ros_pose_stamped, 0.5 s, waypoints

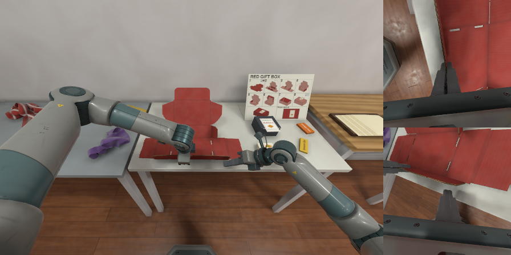R 509 -167 841, 30 57 -76, 21 -82 -53, 0. L 546 30 845, 34 0 -94, 94 0 34, 3. Base. Head 0 43. Camera 137 -1 1437, 73 0 -69, 1 -100 0
right_pose: {position: {x: 0.5094, y: -0.1668, z: 0.8406}, orientation: {x: -0.937, y: -0.058, z: -0.179, w: 0.295}}
right_gripper: {position: 0.0000}
left_pose: {position: {x: 0.5458, y: 0.0304, z: 0.8449}, orientation: {x: 0.698, y: 0.695, z: 0.121, w: 0.123}}
left_gripper: {position: 0.0026}
base: {forward: 0.0000, left: 0.0000, turn_left: 0.000}
head: {pan: 0.006, tilt: 0.756}

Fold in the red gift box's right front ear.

right_pose: {position: {x: 0.5307, y: -0.1697, z: 0.8444}, orientation: {x: -0.940, y: -0.049, z: -0.168, w: 0.294}}
right_gripper: {position: 0.0002}
left_pose: {position: {x: 0.5466, y: 0.0311, z: 0.8429}, orientation: {x: 0.698, y: 0.695, z: 0.122, w: 0.123}}
left_gripper: {position: 0.0002}
